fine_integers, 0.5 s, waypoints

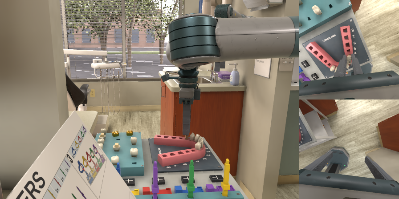R 476 -213 228, 0 0 -100, 0 -100 0, 128. L 508 202 37, 0 0 -100, 23 -97 0, 19. Base. Camera 246 1055 374, 42 -87 -24, -90 -44 0
47645,-21323,22784,-31413,-1,29,12800,50754,20250,3656,31196,3566,-59,1898,0,0,0

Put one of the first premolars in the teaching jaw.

47650,-21309,22782,-31414,-1,14,12800,50778,20251,2169,31195,3565,-54,1290,-3,-2,-5
